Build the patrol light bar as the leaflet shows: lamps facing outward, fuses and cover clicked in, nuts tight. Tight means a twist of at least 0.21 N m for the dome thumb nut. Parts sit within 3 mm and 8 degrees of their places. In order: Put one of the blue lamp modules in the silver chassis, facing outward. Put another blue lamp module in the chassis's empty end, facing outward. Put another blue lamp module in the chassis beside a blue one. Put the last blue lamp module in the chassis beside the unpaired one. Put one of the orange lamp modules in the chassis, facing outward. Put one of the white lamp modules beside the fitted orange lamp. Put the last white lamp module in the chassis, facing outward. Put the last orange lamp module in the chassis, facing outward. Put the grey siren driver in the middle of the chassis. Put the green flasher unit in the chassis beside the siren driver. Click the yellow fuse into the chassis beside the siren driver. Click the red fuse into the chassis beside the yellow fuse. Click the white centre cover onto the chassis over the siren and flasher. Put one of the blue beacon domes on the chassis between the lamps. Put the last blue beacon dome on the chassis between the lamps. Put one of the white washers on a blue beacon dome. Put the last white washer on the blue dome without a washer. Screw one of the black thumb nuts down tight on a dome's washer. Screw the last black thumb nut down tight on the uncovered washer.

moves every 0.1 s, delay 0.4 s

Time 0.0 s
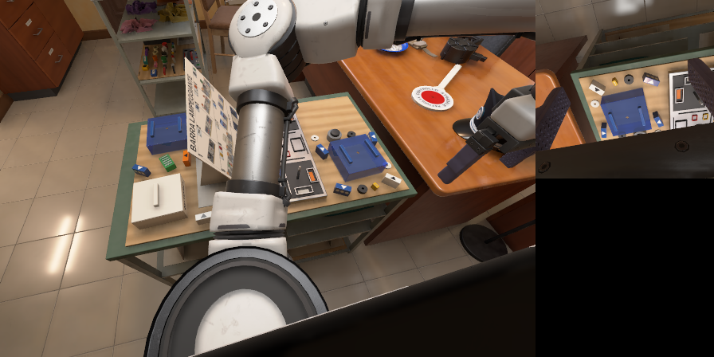C555 R588576302501600500403500474110e504540329

hold
B501498499
B502492498
B504484496
B506476494
B508470492
B510465491
B511462490
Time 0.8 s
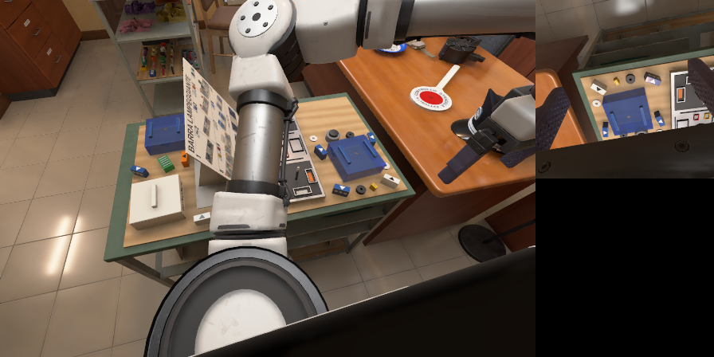C555 R588575302501600500403501474110e505540330

B511460489
B511460489
B511461489
B510465491
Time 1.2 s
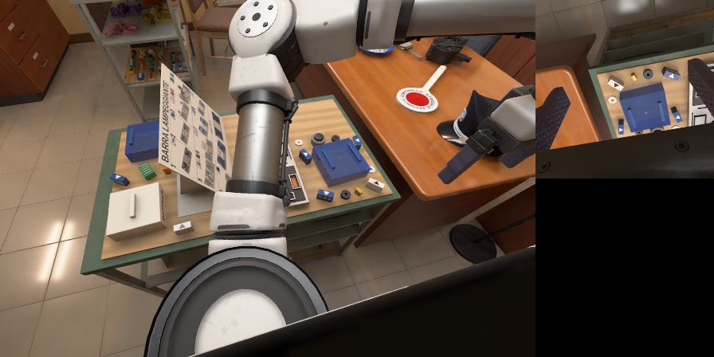C555 R588575302501600500403500474110e504540329

B508470492
B506476494
B504483495
B502491497
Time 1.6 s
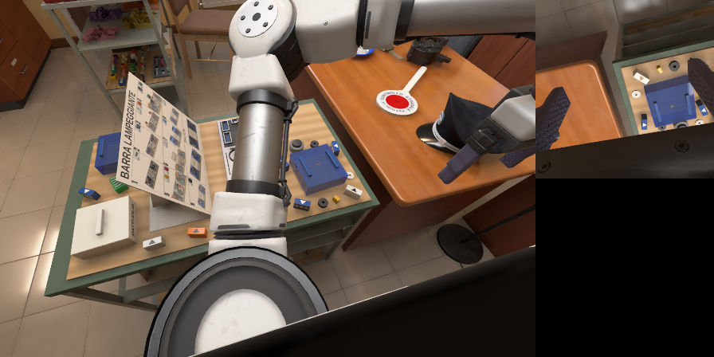C555 R588576302500600499403500474110e504540329

hold
hold
hold
hold
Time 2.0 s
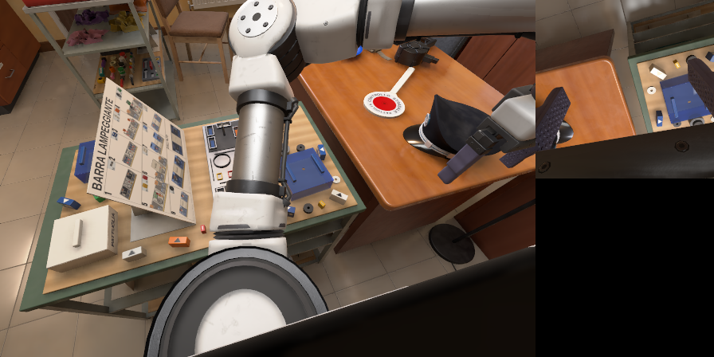C555 R588576302500600499403500474110e504540329

R499502501500500500460
R493508502500497500460
R484517505500493500460
R469532512500486500460
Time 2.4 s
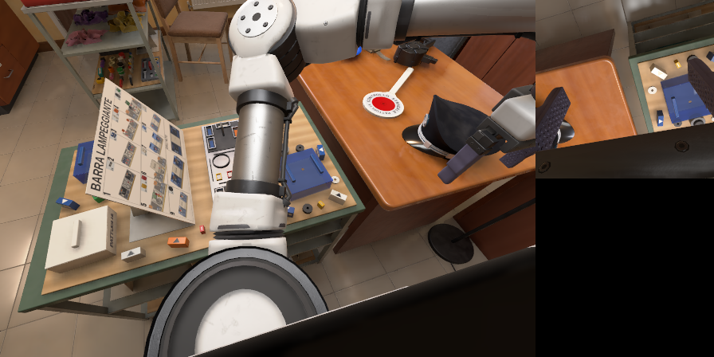C555 R588576302501600500403500474110e504540329

R455545517500480500460
R443552521500475500460
R436554523500473500473
R433555523500471500500
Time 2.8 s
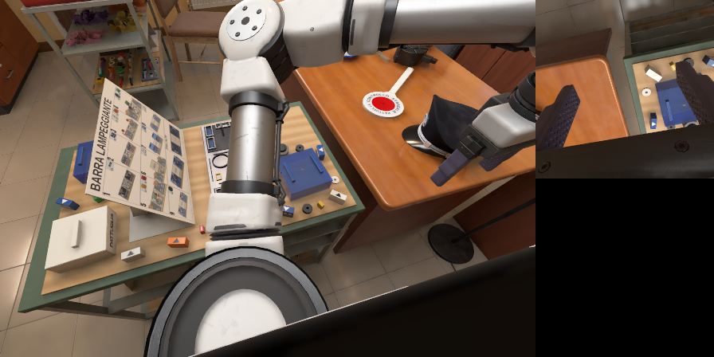C555 R581583305500600500407500464076e496543331

R433555523499471500500
R433555524500471500500
R434555523500472501500
R440555521500474501500
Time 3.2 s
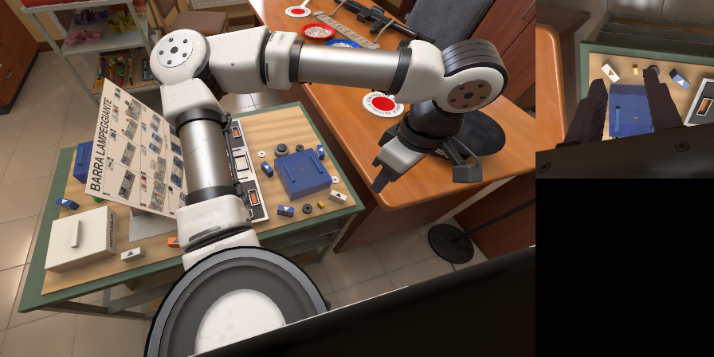C555 R556605314501600500427501432034e466554327

R449554518500478501500
R464553513500484500500
R478550508500491500500e485528486
R490538503501496500500
